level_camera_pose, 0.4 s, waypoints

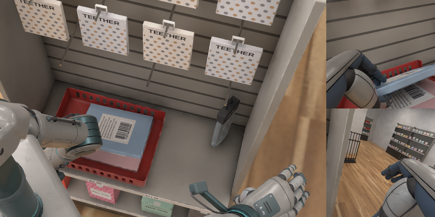R 217 955 334, 15 87 47, 86 -35 37, 93, tips 15 -10 122, 21 103 119, 4 105 123, -13 105 119, -28 102 98. L -194 1571 700, 64 70 31, -23 56 -80, 25, tips 13 -20 123, 20 -59 122, 4 -62 123, -13 -63 120, -27 -63 108. Camera 1664, 2 89 46, 100 -3 0
R554739333515587547586465537093t500500500i500500500m500500500r500500500l500500500 L451893425564570531477556420025t500500500i500500500m500500500r500500500l500500500

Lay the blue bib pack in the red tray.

R554739334 L451895424561574527476550417046t504506498i501482501m500485500r500485499l500485499
